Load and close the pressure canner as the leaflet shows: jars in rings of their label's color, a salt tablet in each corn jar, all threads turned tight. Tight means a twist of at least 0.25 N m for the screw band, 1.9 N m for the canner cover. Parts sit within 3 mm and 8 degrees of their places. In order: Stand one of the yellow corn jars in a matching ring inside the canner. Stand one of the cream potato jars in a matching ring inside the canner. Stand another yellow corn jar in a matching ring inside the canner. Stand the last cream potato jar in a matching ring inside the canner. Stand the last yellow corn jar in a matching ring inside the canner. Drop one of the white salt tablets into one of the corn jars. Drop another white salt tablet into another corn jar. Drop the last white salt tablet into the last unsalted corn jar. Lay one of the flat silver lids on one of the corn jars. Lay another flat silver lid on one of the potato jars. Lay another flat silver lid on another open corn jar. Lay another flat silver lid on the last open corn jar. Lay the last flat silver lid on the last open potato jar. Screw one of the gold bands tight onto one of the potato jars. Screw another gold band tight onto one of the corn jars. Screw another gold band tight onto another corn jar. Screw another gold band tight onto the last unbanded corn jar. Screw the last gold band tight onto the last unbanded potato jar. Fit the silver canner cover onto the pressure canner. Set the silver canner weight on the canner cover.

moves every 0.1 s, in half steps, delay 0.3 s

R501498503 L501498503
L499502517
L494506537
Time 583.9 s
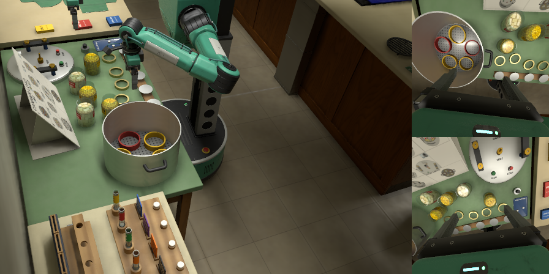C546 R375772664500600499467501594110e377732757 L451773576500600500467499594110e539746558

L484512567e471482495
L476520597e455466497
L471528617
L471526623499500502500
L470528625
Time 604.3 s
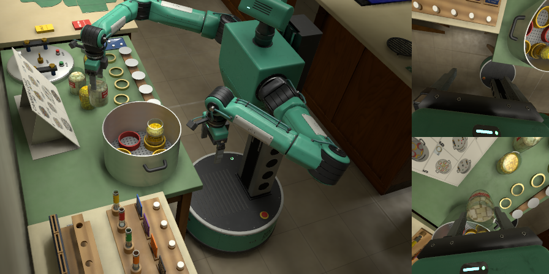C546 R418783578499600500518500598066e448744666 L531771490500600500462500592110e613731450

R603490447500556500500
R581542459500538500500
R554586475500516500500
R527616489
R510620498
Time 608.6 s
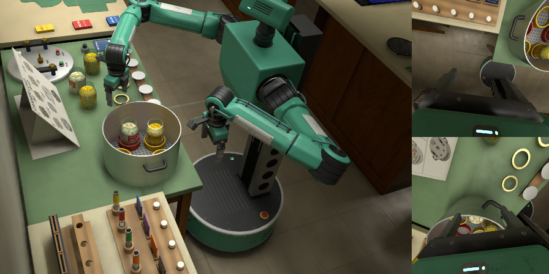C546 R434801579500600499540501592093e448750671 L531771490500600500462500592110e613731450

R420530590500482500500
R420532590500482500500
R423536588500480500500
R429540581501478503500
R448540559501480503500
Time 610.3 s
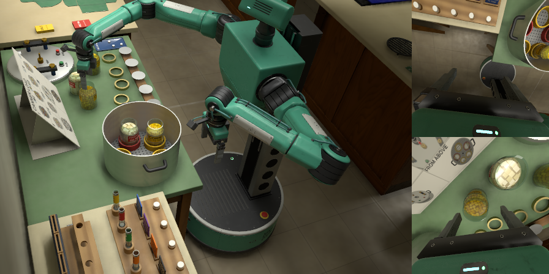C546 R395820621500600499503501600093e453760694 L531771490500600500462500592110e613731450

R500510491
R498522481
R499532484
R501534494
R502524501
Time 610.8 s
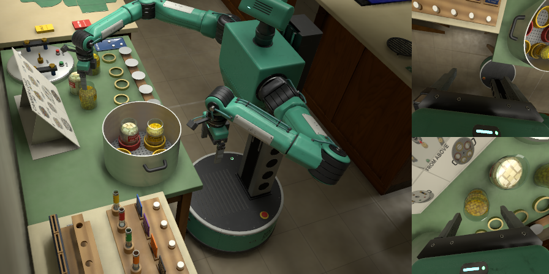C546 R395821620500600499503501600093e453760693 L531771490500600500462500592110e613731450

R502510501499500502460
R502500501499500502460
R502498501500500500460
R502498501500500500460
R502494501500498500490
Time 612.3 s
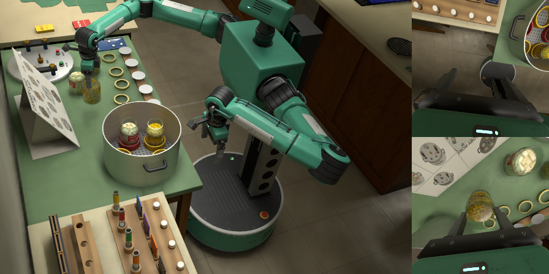C546 R405803601499600500494500600065e450752683 L531771490500600500462500592110e613731450

R554412413497492501500
R556424409498490499500
R562448401500488500500
R566470392499488502500
R567482390499490502500e513482398
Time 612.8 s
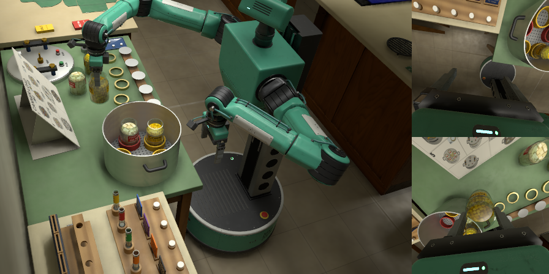C546 R419780578500600500486500599065e449741665 L531771490500600500462500592110e613732450

R566488392500492500500e519486398
R565516400500492500500e519506403
R557550412500492500500e518526415
R537588440500494500500e509544444
R518610471e499558473
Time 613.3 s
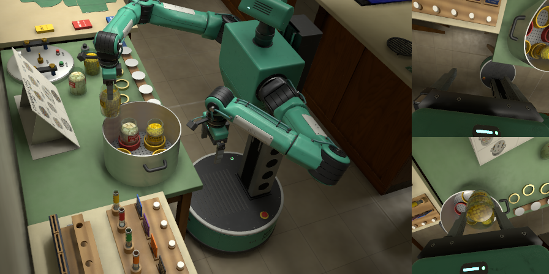C546 R436773549500600500477500597065e452735639 L531771490500600500462500592110e613731450

R507624494498500499500e493566492
R503622504
R502596505
R503564504
R503528504
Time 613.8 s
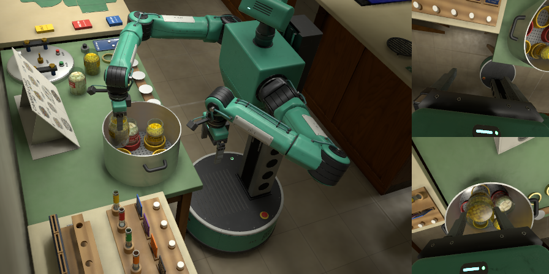C546 R445797534500600499473501596065e453747627 L531771490500600500462500592110e613731450

hold
R500494504
hold
hold
hold
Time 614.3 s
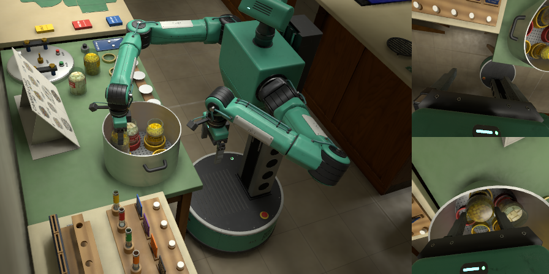C546 R445814534500600499473501596065e452755627 L531771490500600500462500592110e613731450

hold
R502492505
hold
R500492504
hold
R501494503
R503506504
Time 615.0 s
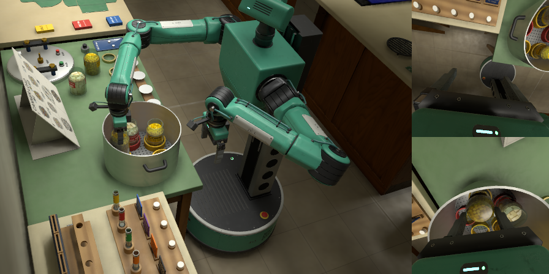C546 R445813534500600499473501596065e452755628 L531771490500600500462500592110e613731450

R503524504
R503538504
R502542501
R502534501
R501514503
R503504504500500500515
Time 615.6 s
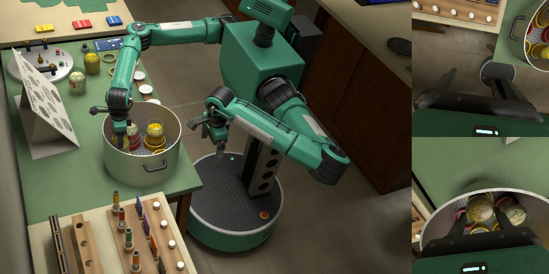C546 R445820534500600499473501596065e452758628 L531771490500600500462500592110e613731450

R503498504
hold
hold
hold
hold
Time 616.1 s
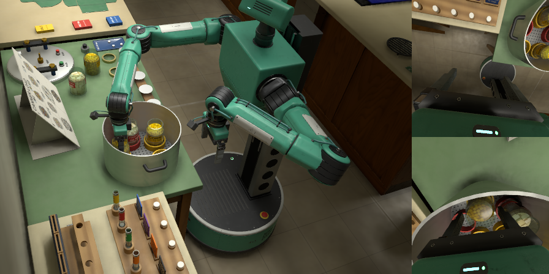C546 R445824534500600499473501596080e452761627 L531771490500600500462500592110e613731450

hold
R501476503
R499450506
R493416514
R486396529500502500513
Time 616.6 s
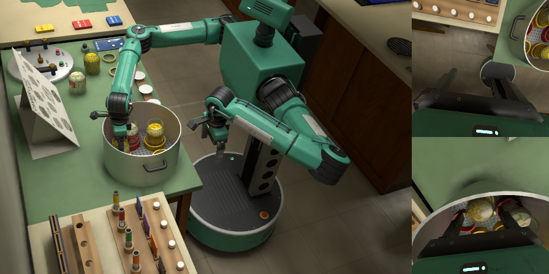C546 R445824534500600500473500596080e452761627 L531771490500600500462500592110e613731450

R470410554
R453440582500502500500
R439472602
R433488610500502500500
R435500611
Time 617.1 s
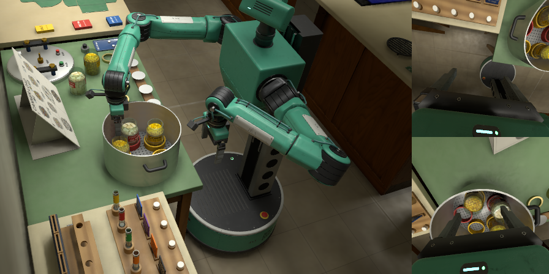C546 R440803542500600499474501597093e451751633 L531771490500600500462499592110e613731450

R435502609
R436506607502502501500
R435510609e504500577
R435514609500502500500
R434516608
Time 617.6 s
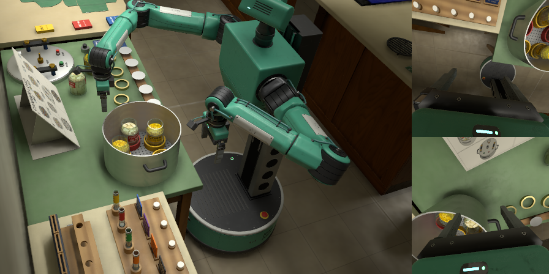C546 R422801571499600499475501597093e447750659 L531771490500600500462500592110e613731450

R434520608
R436522607500502500500
R437520605
R435522604
R434522606
